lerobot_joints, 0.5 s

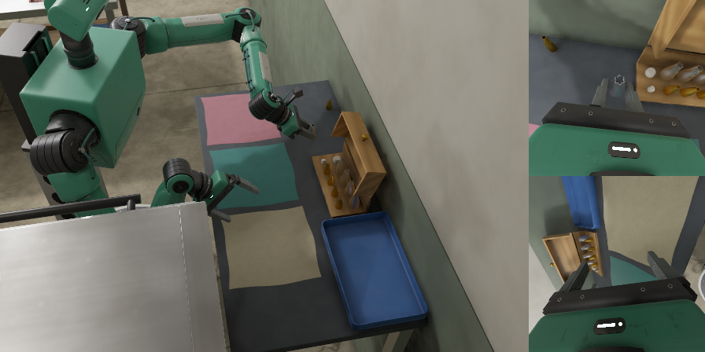R joints 21 14 -8 140 -156 109 -89, 528 -196 993, 68 24 -69, -60 -36 -71, 110. L joints 80 38 -92 110 31 -88 94, 682 183 930, 70 24 -67, 31 -95 -2, 31. Torso joints 609. Base. Camera 751 -1061 2126, -12 65 -75, 99 17 0
{"right_j1.pos": 20.9, "right_j2.pos": 14.1, "right_j3.pos": -7.7, "right_j4.pos": 140.2, "right_j5.pos": -155.7, "right_j6.pos": 108.7, "right_j7.pos": -89.4, "right_grip.pos": 100, "left_j1.pos": 80.1, "left_j2.pos": 37.6, "left_j3.pos": -92.4, "left_j4.pos": 110.2, "left_j5.pos": 30.7, "left_j6.pos": -88.3, "left_j7.pos": 93.8, "left_grip.pos": 28, "t1.pos": 609.1, "forward.pos": 0.0, "left.pos": 0.0, "turn_left.pos": 0.0}

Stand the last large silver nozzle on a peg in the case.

{"right_j1.pos": 20.9, "right_j2.pos": 14.1, "right_j3.pos": -7.8, "right_j4.pos": 140.3, "right_j5.pos": -155.7, "right_j6.pos": 108.7, "right_j7.pos": -89.4, "right_grip.pos": 100, "left_j1.pos": 80.6, "left_j2.pos": 25.1, "left_j3.pos": -91.7, "left_j4.pos": 94.9, "left_j5.pos": 31.5, "left_j6.pos": -86.4, "left_j7.pos": 92.3, "left_grip.pos": 24, "t1.pos": 609.5, "forward.pos": 0.0, "left.pos": 0.1, "turn_left.pos": 0.0}
